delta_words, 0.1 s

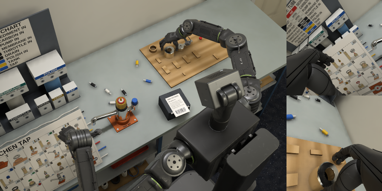R 150 1534 1317, -1 100 0, -99 -1 13, 66, tips 13 0 105, 20 79 106, 5 78 105, -8 34 55, -18 33 50. L -260 1296 642, 0 100 0, 65 0 -76, 81, tips 13 10 103, 18 -89 104, 3 -90 105, -11 -90 102, -24 -88 86. Base. Camera 1597, 0 83 55, 100 -1 0

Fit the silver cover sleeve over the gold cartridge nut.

R down 11 close 7t500503500i500496500m500495500r499500500l501500500 L right 0 tipaway 0 B500500500
